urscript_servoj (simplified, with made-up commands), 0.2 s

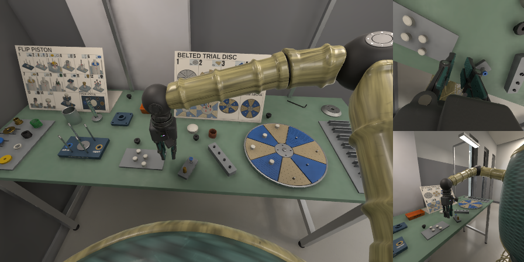R joints 105 3 78 113 -80 -75 85, 479 236 71, -1 -1 -100, 36 -93 1, 24. Torso joints 605. Base. Head 17 47. Camera 127 23 603, 66 20 -73, 29 -96 0
servoj([1.8270, 0.0589, 1.3582, 1.9658, -1.3935, -1.3034, 1.4805])
rq_move(201)
set_torso([0.605])
set_base([0.000, 0.000, 0.0000])
set_head([0.2906, 0.8153])

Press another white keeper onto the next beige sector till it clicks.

servoj([1.8259, -0.0635, 1.3762, 1.8722, -1.3806, -1.3068, 1.5985])
set_base([0.000, 0.000, 0.0001])
set_head([0.2893, 0.8151])
